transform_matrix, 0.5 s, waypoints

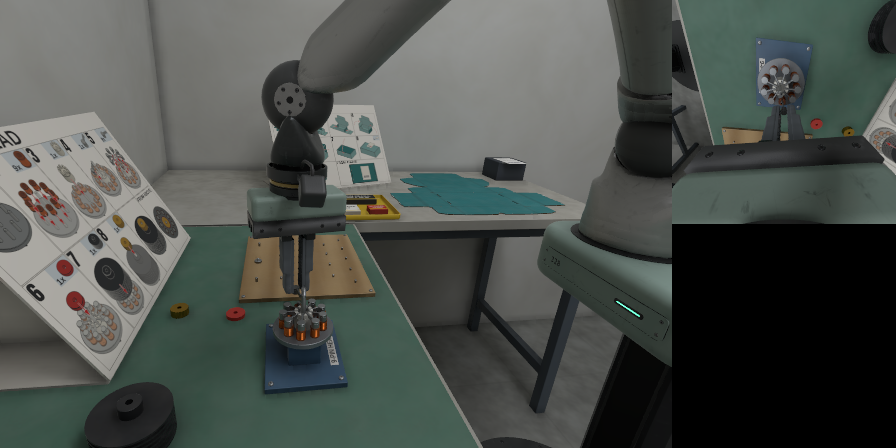R 571 50 893, 0 0 -100, 98 21 1, 9. Base. Camera 588 476 1133, -14 -93 -35, -99 14 4
matrix: -0.214 0.977 0.005 0.571 0.977 0.213 0.002 0.050 0.001 0.005 -1.000 0.893; gripper: 0.009
base: 0.000 0.000 0.000

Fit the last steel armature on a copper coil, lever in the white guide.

matrix: -0.203 0.979 -0.003 0.568 0.979 0.203 0.006 0.055 0.006 -0.002 -1.000 0.888; gripper: 0.006
